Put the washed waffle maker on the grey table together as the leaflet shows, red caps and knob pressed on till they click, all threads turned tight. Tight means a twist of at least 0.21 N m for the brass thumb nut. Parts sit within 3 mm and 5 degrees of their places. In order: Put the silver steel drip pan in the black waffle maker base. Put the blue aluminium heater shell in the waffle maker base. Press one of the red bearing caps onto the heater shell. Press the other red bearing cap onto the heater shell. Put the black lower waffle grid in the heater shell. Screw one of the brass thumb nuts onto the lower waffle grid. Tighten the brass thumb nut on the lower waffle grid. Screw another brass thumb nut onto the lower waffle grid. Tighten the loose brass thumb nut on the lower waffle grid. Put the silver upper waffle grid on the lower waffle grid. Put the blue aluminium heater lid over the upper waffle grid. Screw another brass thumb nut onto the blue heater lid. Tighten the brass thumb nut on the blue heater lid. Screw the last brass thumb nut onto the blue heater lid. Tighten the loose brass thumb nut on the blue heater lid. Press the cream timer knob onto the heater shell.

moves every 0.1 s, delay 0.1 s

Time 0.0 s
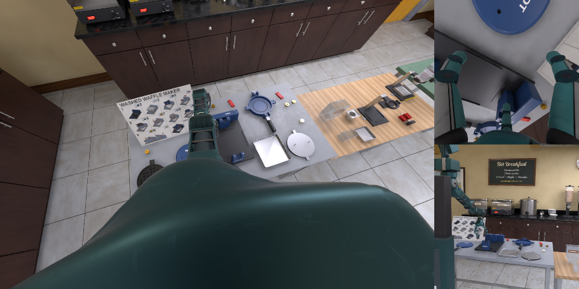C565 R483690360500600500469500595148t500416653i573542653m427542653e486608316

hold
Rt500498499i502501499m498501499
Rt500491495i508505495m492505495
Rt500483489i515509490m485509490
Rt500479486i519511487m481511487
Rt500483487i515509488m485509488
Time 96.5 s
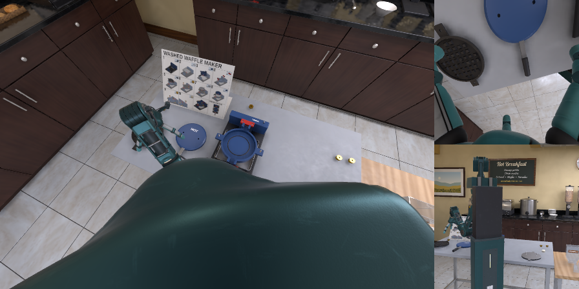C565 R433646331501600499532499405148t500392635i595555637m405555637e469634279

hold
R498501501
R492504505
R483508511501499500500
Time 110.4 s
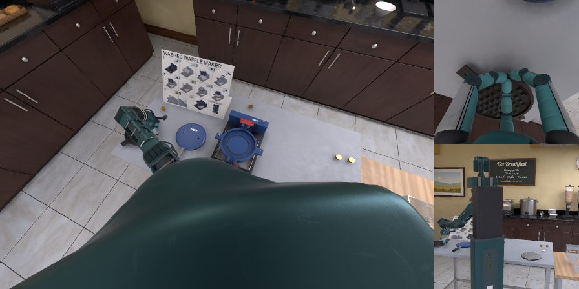C565 R408679355495600500464499407006t500492650i515509652m493504650e450617292

R500485499t500502502i497498500m501500502
R500476500i497498500m503498500
R500475499i496498500m505497500
R501485499i496498500m505497499
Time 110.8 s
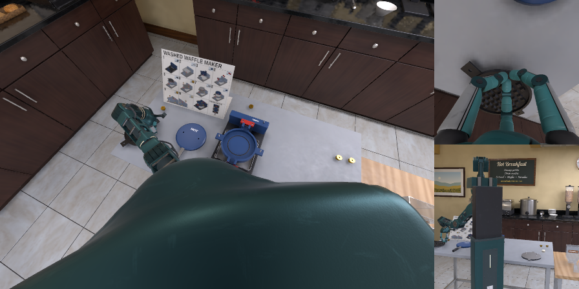C565 R409674354496600500464498407004t500494653i512507652m491505653e452617291

R500495500t500502499i496498500
Ri495497500
hold
Ri495497499m505497498
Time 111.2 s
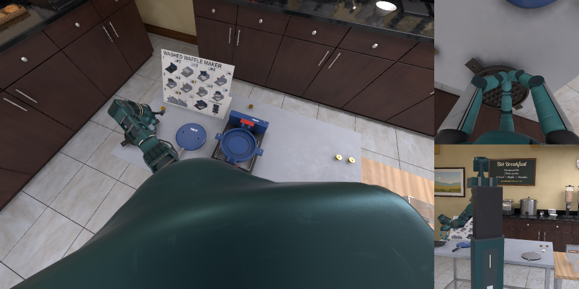C565 R409670354496600499464498407001t500493653i509505653m492504654e451617292

Rt500506498i495497497m508496496
R500496500t500496501i503502500m499500500
R500491500t500456507i538522506m463521506
R500490500t500413492i570540496m431540496
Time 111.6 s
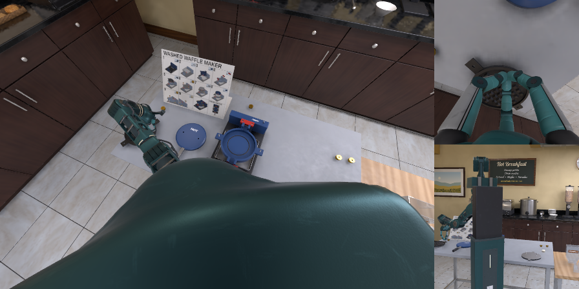C565 R408669355496600499464498407000t500493654i508505653m493504654e451617292

Rt500414484i579546483m422545485
Rt500444479i557533477m442533478
Rt500473484m468518481
hold
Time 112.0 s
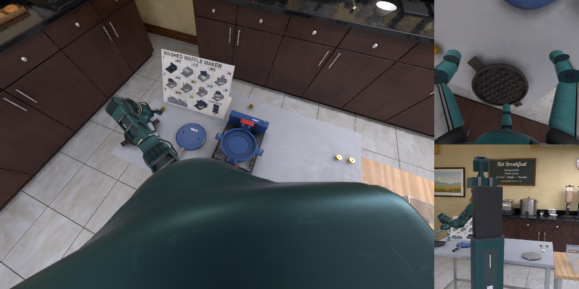C565 R409667354496600499464498407148t500403644i584548646m419547647e451617292

Rt500492495
Rt500498496
Rt500499497 B509500492
Rt500499498 B523500479
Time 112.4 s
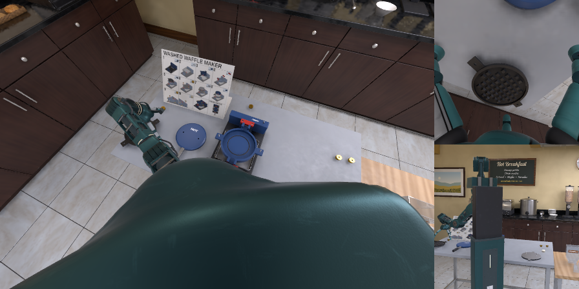C565 R409667354496600499464498407148t500392637i594554638m405555637e451617292

R500501503t500498499 B537499465
R500504506 B542498458
B537499463
B523499479
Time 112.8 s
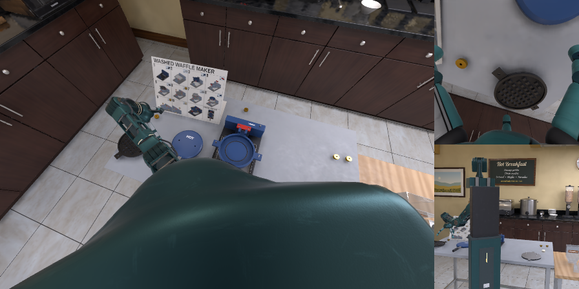C565 R409667355496600500464498407148t500391635i594554638m405555637e451617292

hold
R501494492
hold
hold
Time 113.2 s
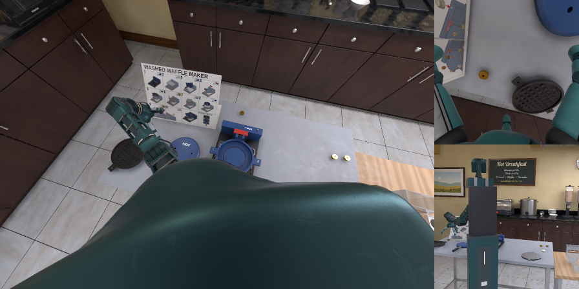C565 R409667355496600499464498407148t500392635i594554638m405555637e451616292

hold
hold
hold
R500498497
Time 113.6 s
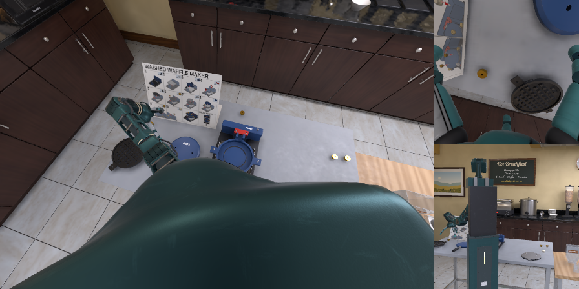C565 R409667354496600499464498407148t500392635i594554638m405555637e451616291

hold
hold
R494498496500499500500
R487494489500497500500
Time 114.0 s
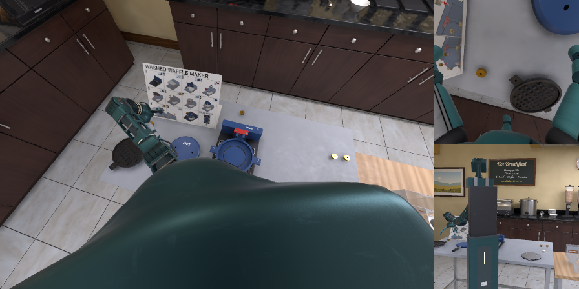C565 R408667355496600500464498407148t500392635i594554638m405555637e451616292

R477491479500496499500
R471491472500495498500
R466492468500494498500
R465493468500493499500
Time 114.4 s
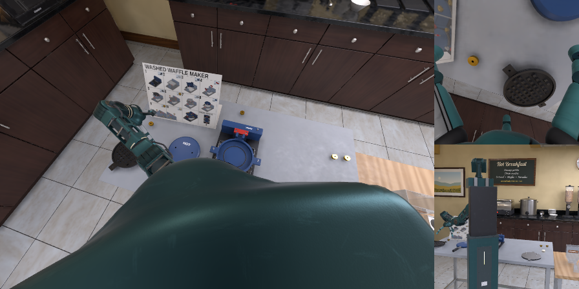C565 R400664347497600500469499405148t500392635i594554638m405555637e446616288

R464493468500493499500
R464493467500493499500
R466494468500494499500
R469494471500494499500
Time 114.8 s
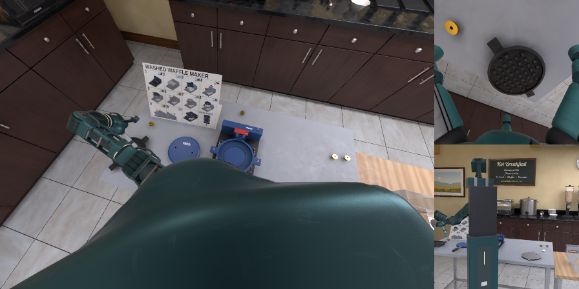C565 R385661332499600500479499402148t500392635i594554638m405555637e438612281

R477496479500495499500
R484497486500497500500
R492498493
hold
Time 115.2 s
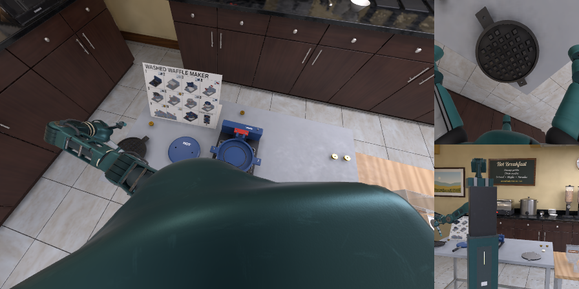C565 R375659323500600500486500401148t500392635i594554638m405555637e432607277

hold
hold
R500503500
R500509500e500509500
R500518500e500518500
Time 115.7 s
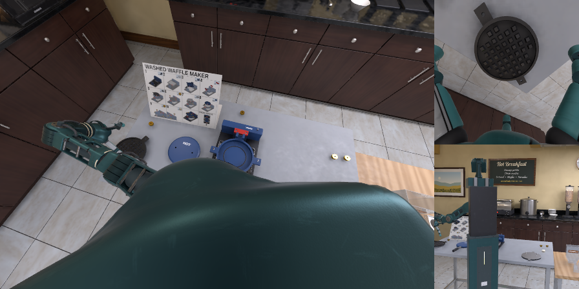C565 R374659322500600500486500401148t500392635i594554638m405555637e431607277

R500523500e500523500
R500523501e500522500
R500520500e500521500
R500514500e500517500
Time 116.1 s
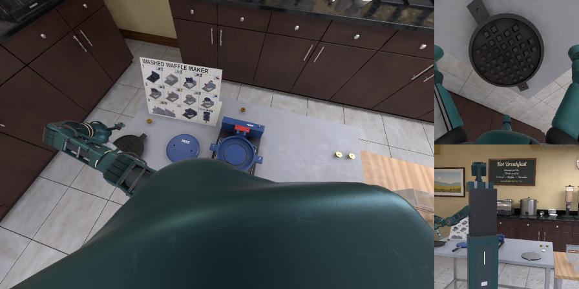C565 R374660322500600500486500401148t500392635i594554638m405555637e431607277

hold
hold
hold
hold
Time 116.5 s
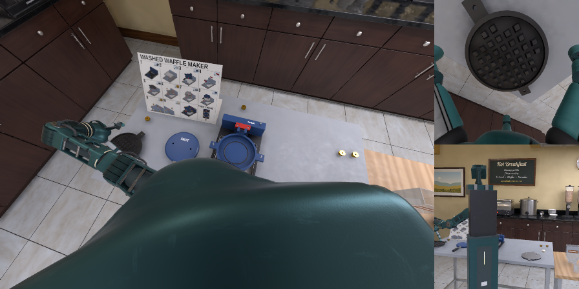C565 R374659322500600500486500401148t500392635i594554638m405555637e431607277

hold
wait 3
R505507501
R508515503
R510521504500501500500
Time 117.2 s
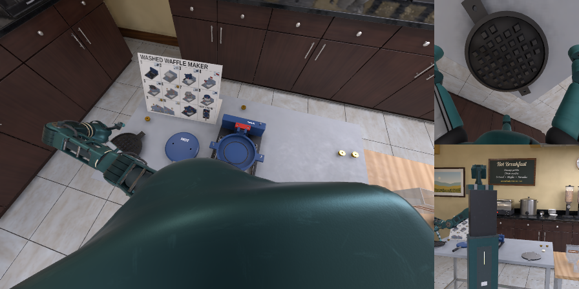C565 R375660322500600500486500401148t500392635i594554638m405555637e432608277

R509522503
R506522502
R502519501
R500515500
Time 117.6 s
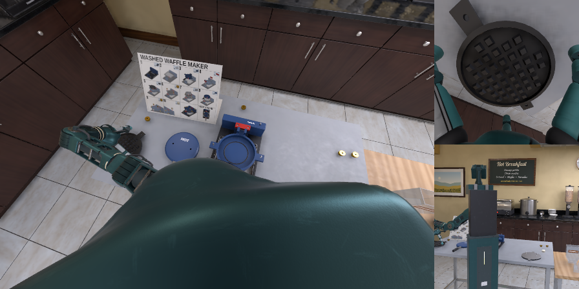C565 R378669323500600500485500401148t500392635i594554638m405555637e435611277

R500511500
hold
R500501500
hold
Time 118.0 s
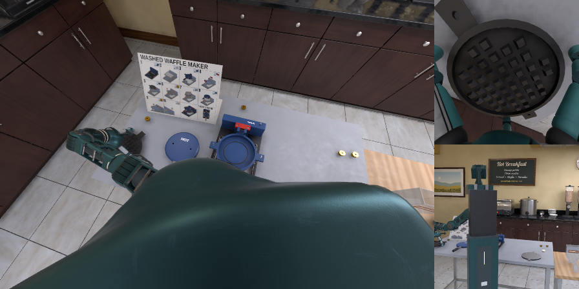C565 R378674323500600500485500401148t500392635i594554638m405555637e435611277

hold
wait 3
Rt500507505i494497503m506497503
Rt500512509i490494507m511494507
Rt500512510i489494508m511494508
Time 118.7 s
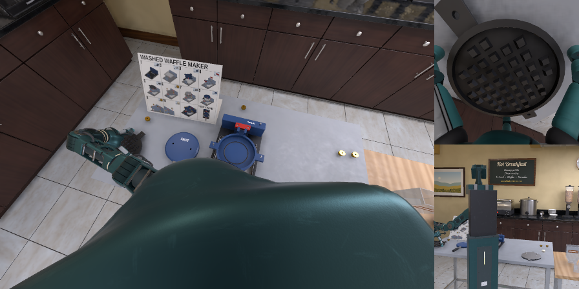C565 R378674323500600500485500401148t500395638i591552639m408553639e435611277

Rt500509507i490494508m510494508
Rt500509506i499500500m507496506
Rt500508503i483490508m517490508
Rt500522507i464479512m535480511
Rt500534508i447470510m552470509
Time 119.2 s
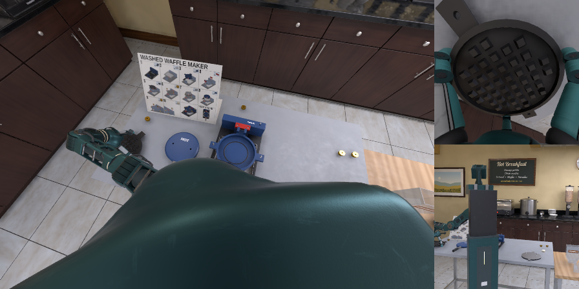C565 R378673324500600500485500401148t500404645i585549644m416549645e435611277

hold
Rt500534508m548473508
hold
Rm546473508
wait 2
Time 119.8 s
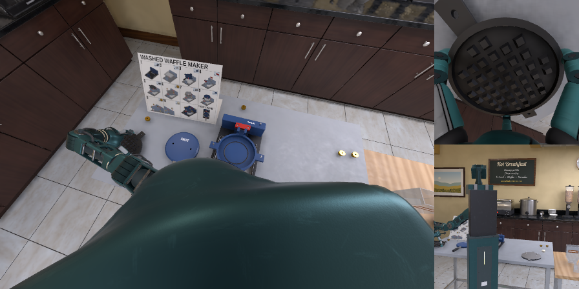C565 R378674323500600499485499401148t500405644i582547645m419547645e435611277

R500499501
R500498501i451470509m545473508
R500496501i451470509
R500495500i451470509
R500494500t500535509i451470509m544474508
R500494499i452469509m544474508
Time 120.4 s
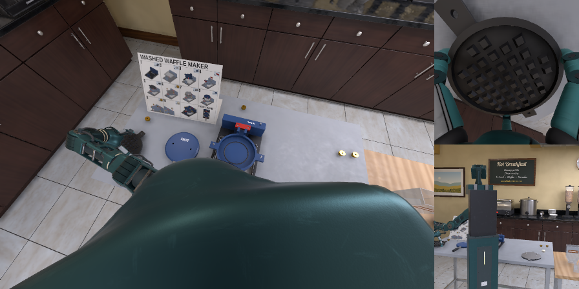C565 R379673323500600500485500401148t500404644i582547645m420546646e435611277

R500495500i452469509m543474508
Ri452469509m543474509
R500496500i452469509m543474509
Rt501536510i452468509m543474509
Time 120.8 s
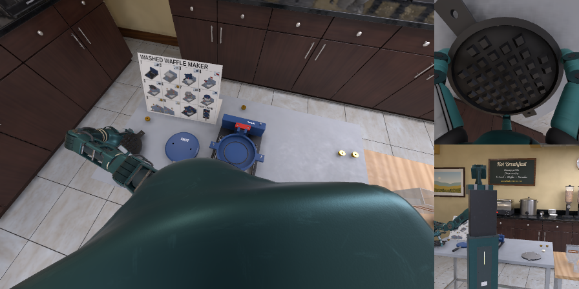C565 R379672323500600500485500401148t500404644i582547645m420546646e435611277

Rt501536510i452468509m543474509
Rt501536510i453468509m542474509
R500498500t501536510i453468509m542474509
Rt501537510i453467509m542473509
Rt501537510i453467509m542473509
Rt501537510i453467509m541473509
R500496500t501537510i453467509m541473509
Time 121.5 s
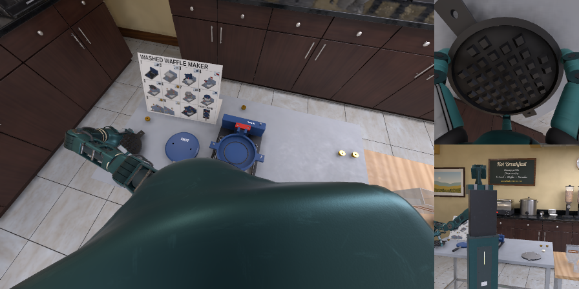C565 R379672323500600500485500401148t500404644i582547645m420546646e435611276

R500493500t501537510i453466509m541473509
R500493500t501537510i453466509m541473509
Rt501537510i454466509m540473509
R501497499t501537510i454466509m540474509
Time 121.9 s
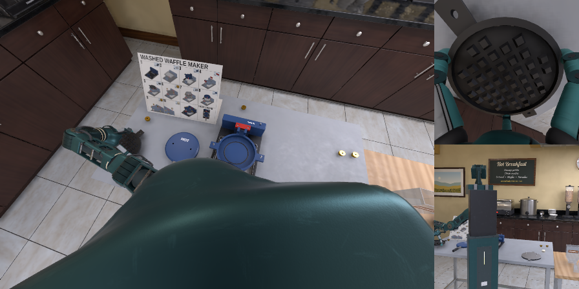C565 R378670323500600500485500401148t500404644i582547645m420546646e435611277

Rt501538510i454466509m540474509
Rt501538510i454466509m539474509
R500496500t501538510i454465509m539474509
R500491500t501538510i454465509m539474509e499491500
R500483500t501538510i454465509m539474509e499482500
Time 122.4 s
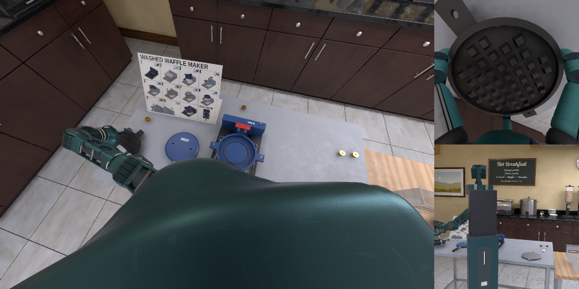C565 R378670323500600500485500401148t500404644i582547645m420546646e435611276

R501476500t501538510i454465509m538474509e499477500
R501471499t501538510i454465509m538474509e500477500
R501470500t501538510i454465509m538474509e499477500
R500473500t501539510i454465509m537474509e499477500
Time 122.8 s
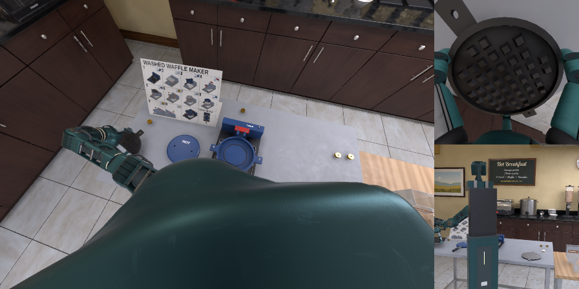C565 R378670323500600500485500401148t500404644i582547645m420546646e435611276

R500475500t501539510i454464509m537474509e499477500
R500475500t501539510i454464509m537475509e499477500
R501475499t501539510i454464509m536475509e499477500
R501477499t501539510i454464509m536475509e499477500
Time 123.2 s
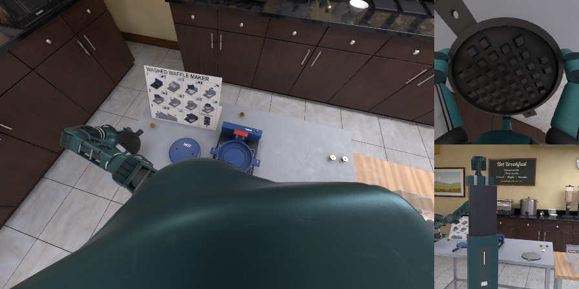C565 R378669323500600500485500401148t500404644i582547645m420546646e435611276

R501482500t501539510i454464509m536475509e499477500
R500490500t501539510i454464509m536475509
Rt501539510i454464509m535475509
Rt501539510i455464509m535475509
